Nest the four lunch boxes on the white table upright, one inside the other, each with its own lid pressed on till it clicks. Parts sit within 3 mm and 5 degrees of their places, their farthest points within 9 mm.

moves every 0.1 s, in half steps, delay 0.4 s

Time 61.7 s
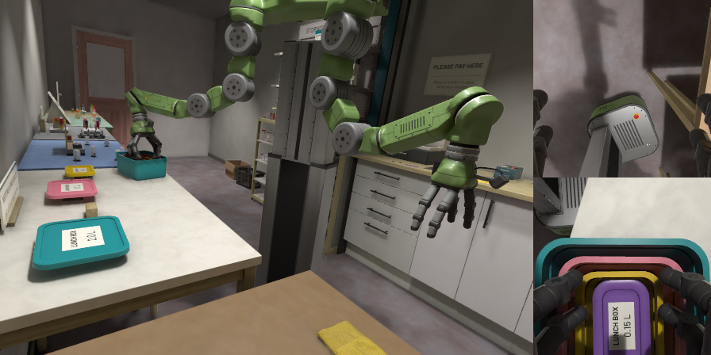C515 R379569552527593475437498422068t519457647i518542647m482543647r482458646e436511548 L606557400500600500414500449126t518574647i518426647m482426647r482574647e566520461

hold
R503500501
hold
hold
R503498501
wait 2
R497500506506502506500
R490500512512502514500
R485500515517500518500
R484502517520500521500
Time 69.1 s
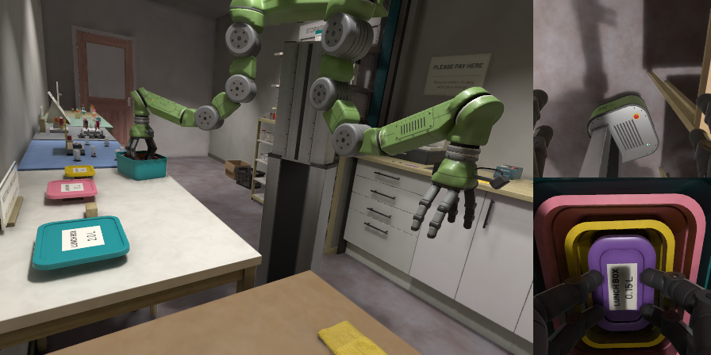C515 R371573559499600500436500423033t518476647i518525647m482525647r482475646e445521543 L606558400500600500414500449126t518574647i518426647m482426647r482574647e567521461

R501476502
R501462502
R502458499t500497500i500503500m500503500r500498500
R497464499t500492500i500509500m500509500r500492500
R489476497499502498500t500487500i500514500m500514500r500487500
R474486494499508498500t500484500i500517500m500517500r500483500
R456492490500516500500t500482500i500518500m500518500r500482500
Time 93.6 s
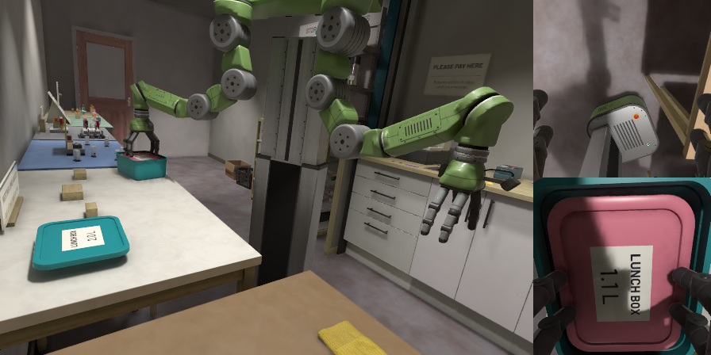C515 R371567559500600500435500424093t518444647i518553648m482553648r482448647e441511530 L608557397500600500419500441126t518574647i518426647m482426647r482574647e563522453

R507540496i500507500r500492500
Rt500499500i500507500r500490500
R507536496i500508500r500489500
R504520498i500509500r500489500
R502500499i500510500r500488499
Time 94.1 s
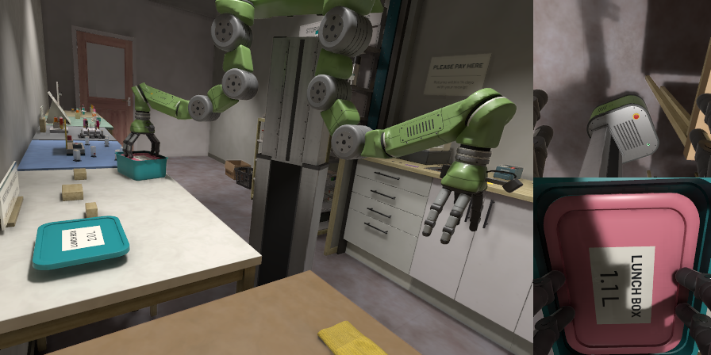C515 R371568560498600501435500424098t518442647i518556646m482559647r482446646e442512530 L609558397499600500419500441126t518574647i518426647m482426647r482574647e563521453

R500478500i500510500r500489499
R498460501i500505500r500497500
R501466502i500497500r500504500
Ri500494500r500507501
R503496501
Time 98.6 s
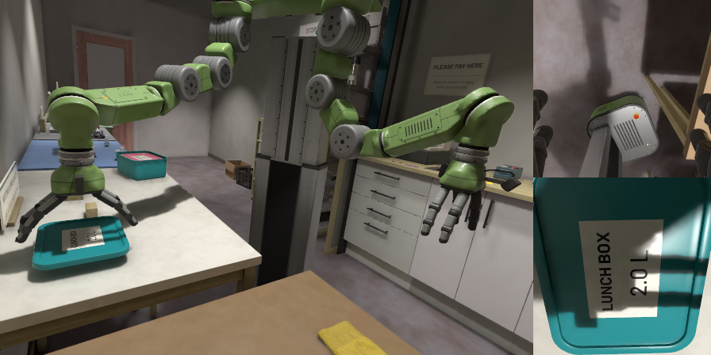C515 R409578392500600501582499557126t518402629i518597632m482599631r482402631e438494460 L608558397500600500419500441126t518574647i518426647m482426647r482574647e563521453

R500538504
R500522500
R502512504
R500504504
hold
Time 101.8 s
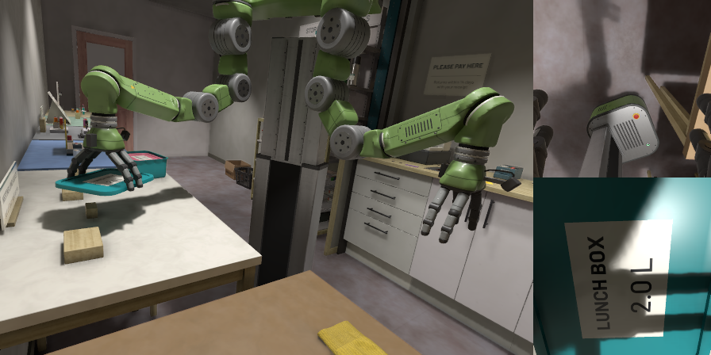C515 R398564438500600499597500475126t518411637i518588638m482588637r482411637e445510497 L608558397500600500419500441126t518574647i518426647m482426647r482574647e564522453

R468502628502564499500
R468502628502564499500
R469502630502564499500
R469502630502564499500
R469502630502564499500
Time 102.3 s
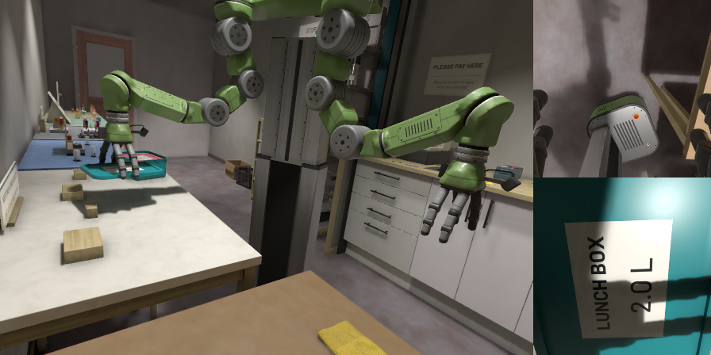C515 R390564471500600498568499427126t518411637i518588638m482588637r482411637e453514513 L608558397500600500419500441126t518574647i518426647m482426647r482574647e564522453

R469502630504564500500
R469500630504564500500t500525510m500467511r500536512
R469502630502564499500
R468502631502564499500
R468502631502564499500
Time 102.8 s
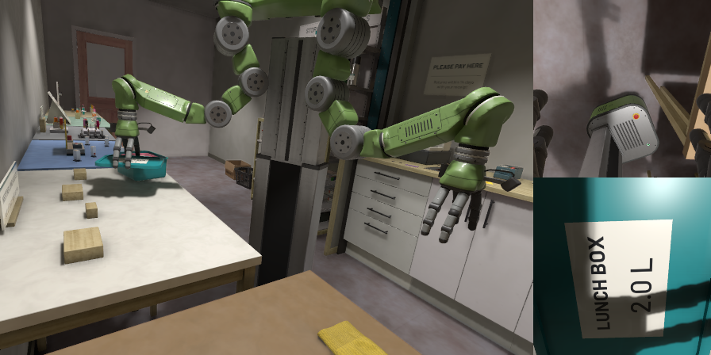C515 R382564503500600498518498402126t518411637i518588638m482588637r482411637e457515519 L608558397500600500419500441126t518574647i518426647m482426647r482574647e564522453

R469500630503564501500
R470500631503560501500
R472500626502552499500
R476500604502534499500
R481500576503518501500
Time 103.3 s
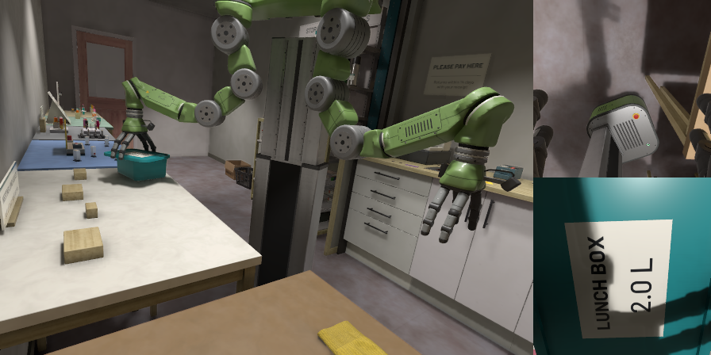C515 R374565536500600498462499407126t518411637i518588638m482588637r482411637e450516523 L608558397500600500419500441126t518574647i518426647m482426647r482574647e564522453

R490500541i500462512m500468511r500537512
hold
hold
R503498501
R501502502
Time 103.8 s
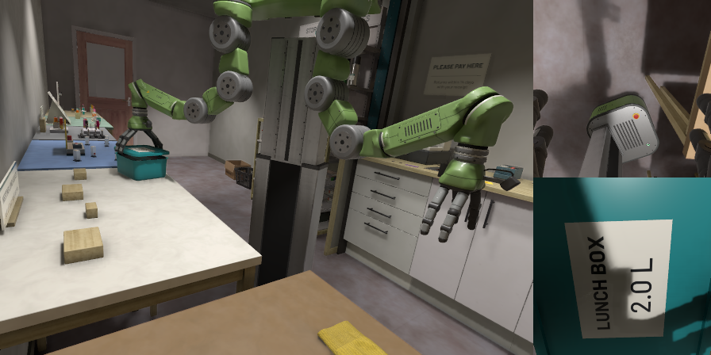C515 R368565561500600499435499424126t518411637i518588638m482588637r482411637e438515531 L608557397500600500419500441126t518574647i518426647m482426647r482574647e564522453

R500516500
R498532496
R499532498
R499524498
R504512498
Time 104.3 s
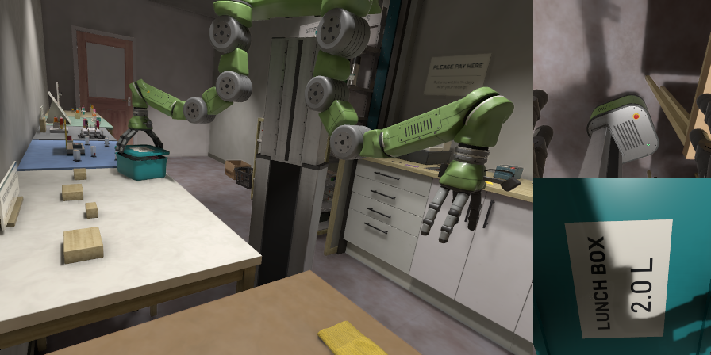C515 R368565562500600500435500424126t518411637i518588638m482588637r482411637e438515532 L608558397500600500419500441126t518574647i518426647m482426647r482574647e564522453

R505504497t500526510m500469511r500538512
R501502497
R496500497
R495500503
R497502506
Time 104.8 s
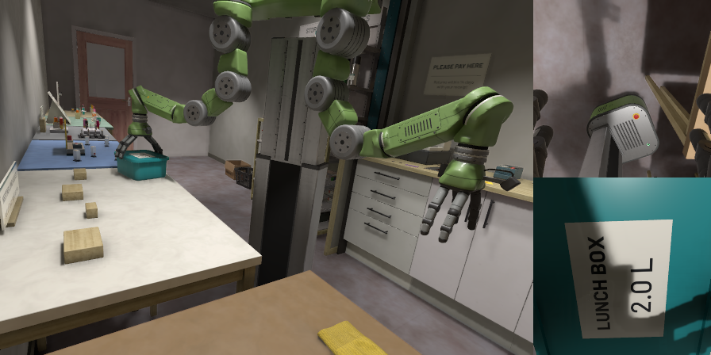C515 R368571562500600500435500424126t518411637i518588637m482588637r482411637e438517532 L608557397500600500419500441126t518574647i518426647m482426647r482574647e564522453

R502502508
R507500505
R505500502
R502502499
R499510498
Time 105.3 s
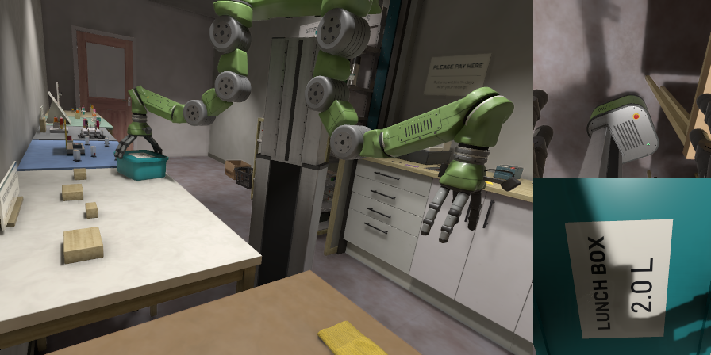C515 R368571562500600500435500424126t518411637i518588637m482589637r482411637e438517532 L608558397500600500419500441126t518574647i518426647m482426647r482574647e564522453

R499520498
R499528498
R500536500
R500536500t500525510i500459513m500462512r500534512
hold
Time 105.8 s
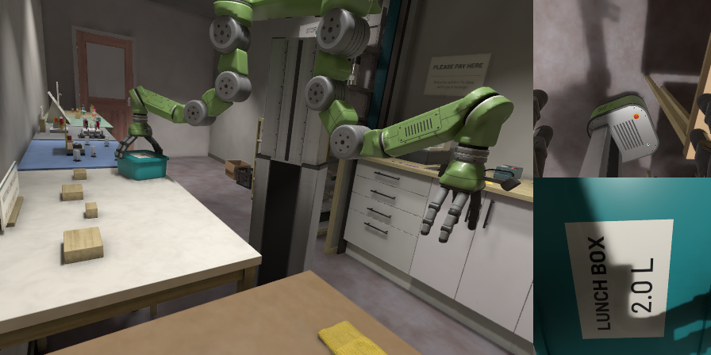C515 R368571562500600500435500424126t518411637i518589637m482589637r482411637e438517532 L608557397500600500419500441126t518574647i518426647m482426647r482574647e564522453

hold
R502534499
R502530499
R502514499
R502500499t500519509i500470512m500472511r500525511
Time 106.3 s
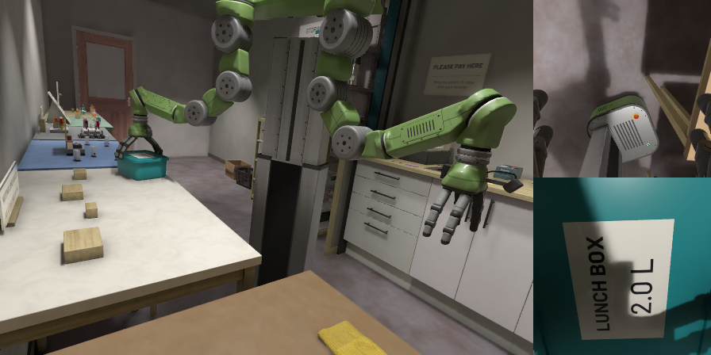C515 R368572562498600501435500424126t518411636i518588637m482588637r482410636e438517532 L609558397499600501419500441126t518574647i518426647m482426647r482574647e563522453

R502498499t500506503i500490505m500491504r500508504
Rt500499500i500501500m500501500r500499500
Rt500499499i500502499m500502499r500499499
Rt500499498i500502498m500502498r500499499
Rt500498498i500502498m500502499r500498499
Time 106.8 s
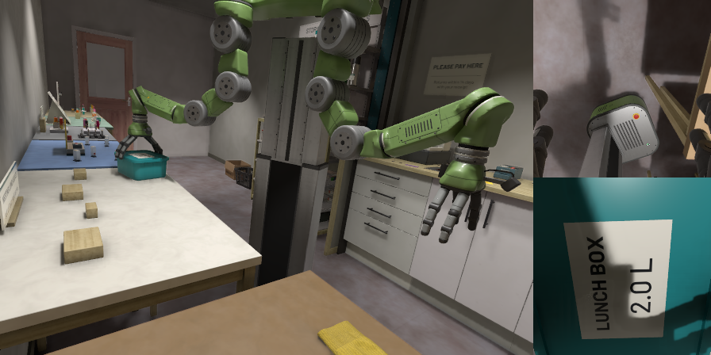C515 R368571562500600500435500424126t518410636i518588637m482588637r482410636e438517532 L608558397500600500419500441126t518574647i518426647m482426647r482574647e563522453

Rt500495495i500507496m500506497r500494497
Rt500495496i500507496m500506497r500494497
Rr500497498
Ri500501499
R501494502m500501499
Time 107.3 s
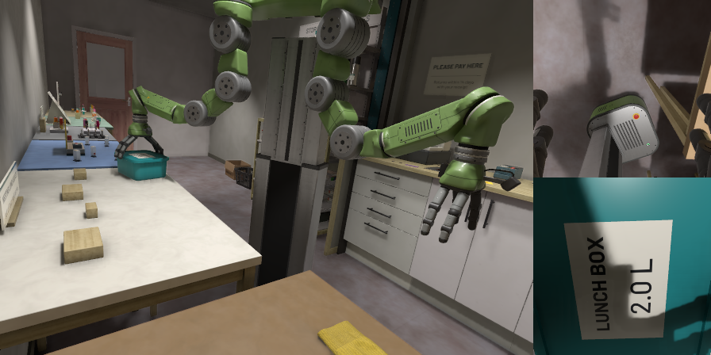C515 R368571561500600500435500424126t518407634i518592635m482592635r482407634e438517532 L608557397500600500419500441126t518574647i518426647m482426647r482574647e564522453

R501466502
R501436502
R501426502
R500434500
R500450500
R500462500
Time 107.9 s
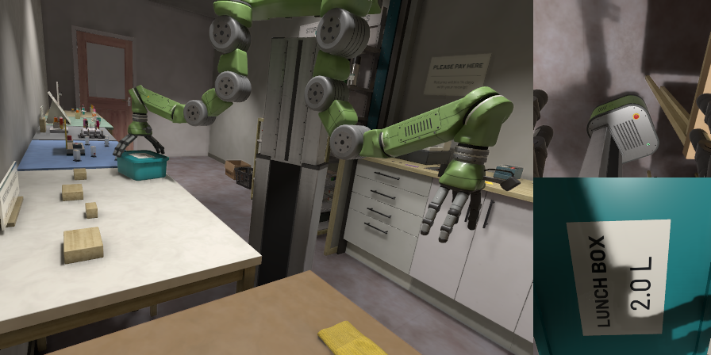C515 R368569562500600500435500424126t518403630i518597632m482597632r482403632e438516532 L608557397500600500419500441126t518574647i518426647m482426647r482574647e564522453

R501474502
R501482502
hold
hold
hold
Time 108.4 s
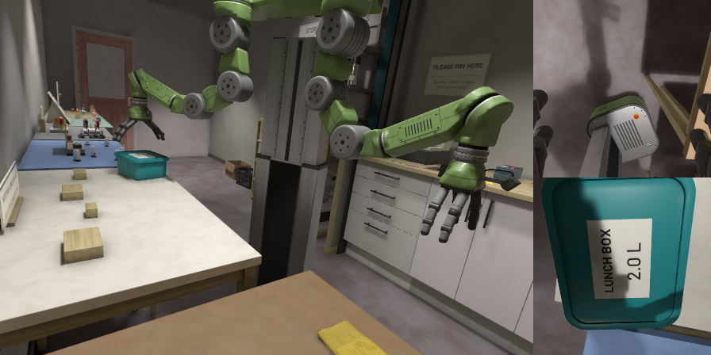C515 R368554562499600500435500424126t518403630i518597632m482597632r482403632e437510532 L608557397500600500419500441126t518574647i518426647m482426647r482574647e564522453

hold
hold
hold
hold
hold
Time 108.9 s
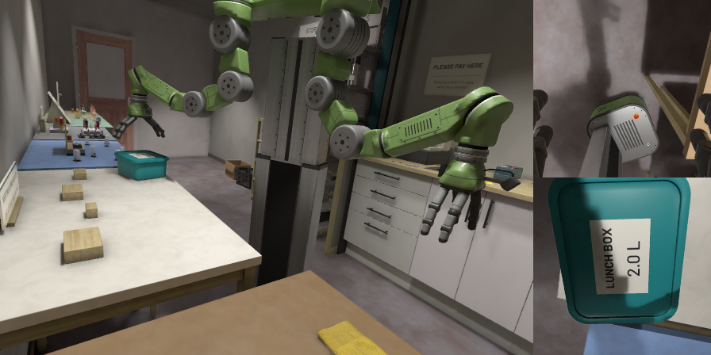C515 R368551562500600500435500424126t518403630i518597632m482597632r482403632e436509533 L608557397500600500419500441126t518574647i518426647m482426647r482574647e564522453

hold
hold
hold
hold
hold
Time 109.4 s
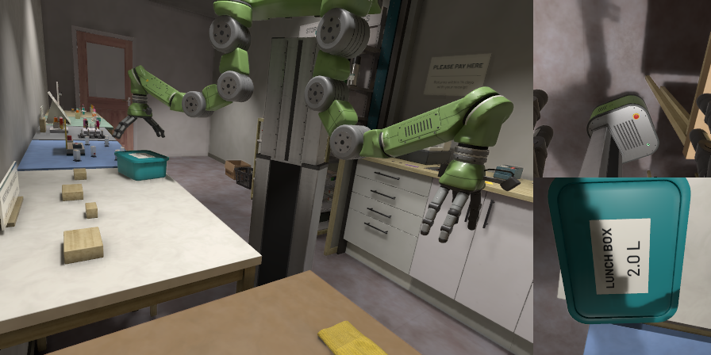C515 R368551562500600500435500424126t518403630i518597632m482597632r482403632e436509533 L608557397500600500419500441126t518574647i518426647m482426647r482574647e564522453

done
